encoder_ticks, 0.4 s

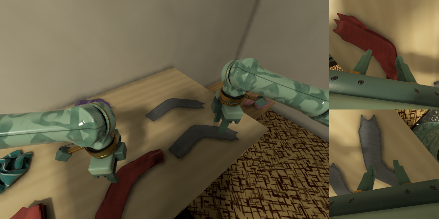R joints 68 61 -57 118 122 -125 19, 445 -296 881, -1 0 -100, -97 24 1, 42. L joints 96 28 -96 121 115 -103 25, 389 74 862, -1 0 -100, 98 -19 -1, 55. Torso joints 250. Base. Head -15 45. Camera 183 -21 1286, 68 -18 -71, -26 -97 0
2824,2737,1401,3389,3432,626,2267,42,3142,2364,958,3421,3351,875,2330,55,250,0,0,2048,1878,2561

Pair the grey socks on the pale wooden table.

2828,2717,1400,3350,3422,624,2252,42,3131,2352,970,3375,3340,892,2321,51,250,0,0,2048,1879,2561
